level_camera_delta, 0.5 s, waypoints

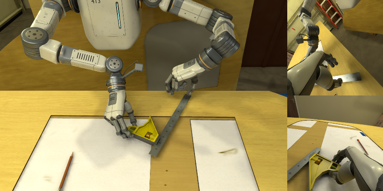R -68 564 462, 41 87 -28, -36 -13 -92, 23, tips 16 28 124, 23 67 124, 6 64 125, -10 43 56, -22 42 51. L 105 512 589, -7 100 -5, 98 6 -17, 43, tips 15 -18 124, 24 -75 125, 7 -76 125, -10 -40 66, -21 -39 60. Camera 599, -3 67 75, 100 5 0

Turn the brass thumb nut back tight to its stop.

R500506500500501501486t503540481i498477491m499479490r500500500l500500500 L467480460495463521501t501500499i500500500m500499500r500500500l500500500
